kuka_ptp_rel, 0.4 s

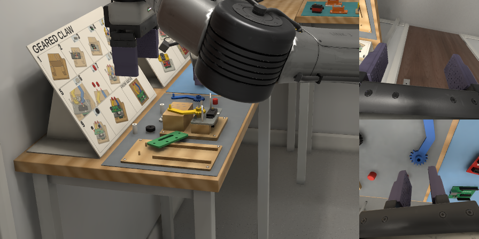R joints 99 51 -117 91 -85 69 18, 558 -345 65, 1 0 -100, 35 -94 0, 30. L joints 109 53 -88 102 105 -104 51, 499 292 315, 0 0 -100, 0 100 0, 94. Torso joints 315. Camera 148 1203 605, 27 -88 -38, -96 -28 -4

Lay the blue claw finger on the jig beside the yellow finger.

R: PTP_REL {A1 -3.07, A2 -1.94, A3 -0.11, A4 -3.22, A5 -0.56, A6 -1.91, A7 -0.36}
